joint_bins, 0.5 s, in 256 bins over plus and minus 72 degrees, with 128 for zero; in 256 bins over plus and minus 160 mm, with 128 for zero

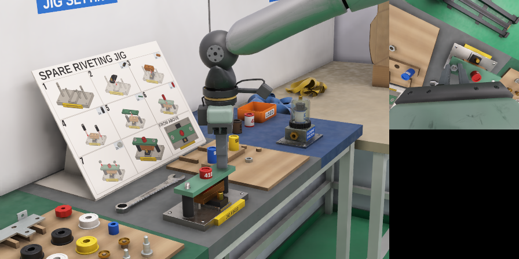R joints -75 51 -48 83 40 65 171, 455 431 85, 0 0 -100, -48 88 0, 18. Torso joints 515. Camera -113 1349 495, 54 -78 -30, -83 -56 -4

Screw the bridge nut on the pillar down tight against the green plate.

128 128 128 128 128 128 128 76 128
